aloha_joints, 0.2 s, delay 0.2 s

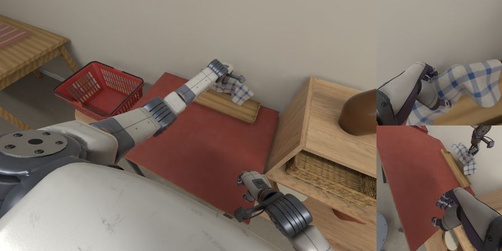R joints 5 36 -51 130 12 -68 24, 340 -63 101, 0 0 -100, 78 62 0, 31, tips 15 24 124, 21 70 125, 4 70 125, -12 70 121, -28 71 109. L joints 49 10 -28 47 8 -40 24, 803 205 146, 28 1 -96, -96 -4 -28, 56, tips 18 0 124, 20 -72 126, 4 -70 126, -13 -68 122, -28 -66 109. Torso joints 829. Base. Head 30 56. Camera 112 36 729, 49 28 -83, 50 -87 0
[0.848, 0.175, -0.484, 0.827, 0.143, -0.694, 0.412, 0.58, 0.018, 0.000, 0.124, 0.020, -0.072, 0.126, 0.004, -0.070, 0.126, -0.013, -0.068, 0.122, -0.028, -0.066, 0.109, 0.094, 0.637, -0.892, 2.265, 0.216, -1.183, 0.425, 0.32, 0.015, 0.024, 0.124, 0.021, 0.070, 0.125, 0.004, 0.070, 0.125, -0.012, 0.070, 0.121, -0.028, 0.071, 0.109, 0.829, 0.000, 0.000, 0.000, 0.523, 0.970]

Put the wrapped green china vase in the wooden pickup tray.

[0.851, 0.168, -0.486, 0.788, 0.144, -0.660, 0.406, 0.43, 0.017, -0.034, 0.122, 0.020, -0.055, 0.121, 0.005, -0.062, 0.123, -0.013, -0.062, 0.121, -0.027, -0.065, 0.109, 0.093, 0.638, -0.892, 2.264, 0.216, -1.182, 0.425, 0.32, 0.015, 0.024, 0.124, 0.021, 0.070, 0.125, 0.004, 0.070, 0.125, -0.012, 0.070, 0.121, -0.028, 0.072, 0.109, 0.829, 0.000, 0.000, 0.000, 0.520, 0.970]
